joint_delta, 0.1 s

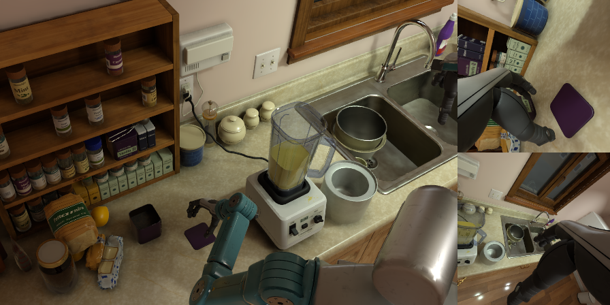R joints 162 -12 -108 26 -53 109 -140, 347 12 769, 0 0 -100, 100 0 0, 96, tips 15 -12 123, 21 106 124, 4 106 125. L joints 6 31 -2 99 -13 -90 39, 386 504 75, -27 32 -91, -70 -71 -4, 71, tips 15 -4 124, 21 -90 125, 4 -90 125. Torso joints 491. Camera -484 308 1391, 67 10 -74, 22 -97 7

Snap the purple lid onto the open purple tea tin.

R500500500499500500500500 L495484488448480553527500t500500500i500500501m500500500
